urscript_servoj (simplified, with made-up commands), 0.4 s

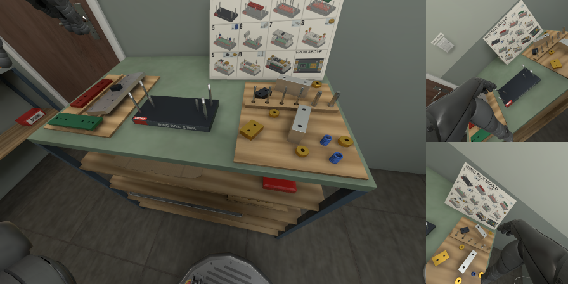R joints 152 14 -85 65 -85 100 -128, 548 -41 328, 0 0 -100, 100 0 0, 96, tips 15 -12 123, 21 106 124, 4 106 125, -13 107 122, -28 104 102. L joints 157 69 -74 107 104 -115 42, 369 344 277, 0 0 -100, -100 0 0, 96, tips 15 12 123, 21 -106 124, 4 -106 125, -13 -107 122, -28 -104 102. Torso joints 112. Base. Head 20 36. Camera 216 32 330, 56 28 -78, 33 -94 -10
right: servoj([2.6539, 0.2393, -1.4880, 1.1377, -1.4848, 1.7391, -2.2290])
right: rq_move(0)
right: set_thumb([0.015, -0.012, 0.123])
right: set_index([0.021, 0.106, 0.124])
right: set_middle([0.004, 0.106, 0.125])
right: set_ring([-0.013, 0.107, 0.122])
right: set_little([-0.028, 0.104, 0.102])
left: servoj([2.7383, 1.2108, -1.2979, 1.8719, 1.8144, -2.0118, 0.7269])
left: rq_move(0)
left: set_thumb([0.015, 0.012, 0.123])
left: set_index([0.021, -0.106, 0.124])
left: set_middle([0.004, -0.106, 0.125])
left: set_ring([-0.013, -0.107, 0.122])
left: set_little([-0.028, -0.104, 0.102])
set_torso([0.112])
set_base([0.000, 0.000, 0.0000])
set_head([0.3519, 0.6242])

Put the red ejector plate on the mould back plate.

right: servoj([2.6532, 0.2313, -1.4896, 1.1297, -1.4854, 1.7403, -2.2312])
left: servoj([2.7350, 1.2171, -1.2987, 1.8714, 1.8137, -2.0094, 0.7220])
set_base([0.003, 0.008, 0.0086])
